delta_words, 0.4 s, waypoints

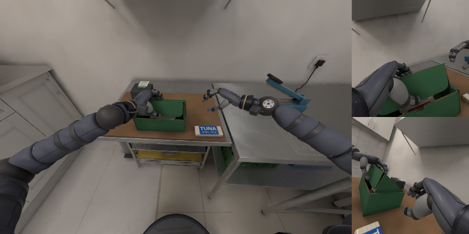R 149 330 443, -67 70 23, -45 -64 63, 33, tips 15 24 124, 21 70 125, 4 73 125, -12 73 122, -28 74 109. L -73 321 420, 52 75 42, -5 52 -86, 68, tips 15 -4 124, 21 -87 125, 4 -87 125, -12 -88 122, -27 -87 110. Base. Head -3 43. Camera 1258, 0 68 73, 100 0 0

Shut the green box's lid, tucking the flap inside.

R right 47 down 12 tipaway 14 ccw 8 tipright 4 close 7t500504500i500496500m500496500r500494500l500496500 L right 3 down 5 near 4 tipnear 17 tipleft 1 close 13t499496500i500502501m500500500r500500500l500500499 B500500500
